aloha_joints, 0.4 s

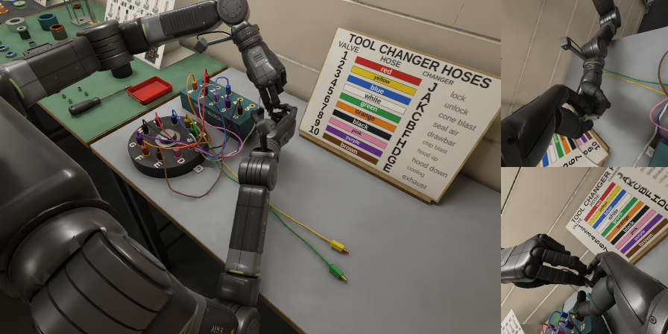R joints 18 9 -24 108 4 -29 102, 558 -21 165, 50 87 0, 87 -50 -1, 22, tips 17 21 106, 17 73 108, 7 43 74, -10 40 66, -21 39 59. L joints 86 15 -71 64 109 -75 -80, 548 -31 189, 29 -17 -94, 50 87 0, 8, tips 16 -33 124, 24 -55 125, 6 -57 126, -10 -42 56, -22 -42 51. Torso joints 314. Base. Camera 17 -406 645, 53 43 -73, 64 -77 0
[1.509, 0.261, -1.245, 1.125, 1.894, -1.315, -1.394, 0.09, 0.016, -0.033, 0.124, 0.024, -0.055, 0.125, 0.006, -0.057, 0.126, -0.010, -0.042, 0.056, -0.022, -0.042, 0.051, 0.307, 0.162, -0.420, 1.880, 0.066, -0.503, 1.772, 0.23, 0.017, 0.021, 0.106, 0.017, 0.073, 0.108, 0.007, 0.043, 0.074, -0.010, 0.040, 0.066, -0.021, 0.039, 0.059, 0.314, 0.000, 0.000, 0.000]

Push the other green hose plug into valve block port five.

[1.527, 0.258, -1.237, 1.119, 1.899, -1.331, -1.385, 0.00, 0.015, -0.045, 0.120, 0.023, -0.050, 0.124, 0.006, -0.050, 0.122, -0.010, -0.043, 0.056, -0.022, -0.042, 0.051, 0.285, 0.195, -0.410, 1.909, 0.087, -0.499, 1.774, 0.23, 0.016, 0.021, 0.106, 0.016, 0.073, 0.107, 0.007, 0.043, 0.074, -0.010, 0.040, 0.066, -0.021, 0.039, 0.059, 0.314, 0.000, 0.000, 0.000]
